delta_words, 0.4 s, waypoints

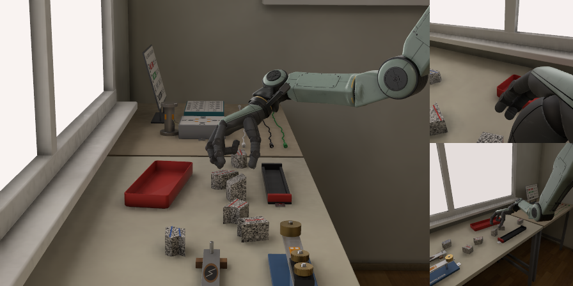R 56 449 1722, 2 81 -58, -98 -10 -17, 60, tips 19 17 149, 31 96 150, 8 96 150, -13 49 80. Base. Camera 544, 0 23 97, 100 -1 0

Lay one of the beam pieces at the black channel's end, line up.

R left 5 down 5 tipnear 1t500500500i500500500m500500500r500500500
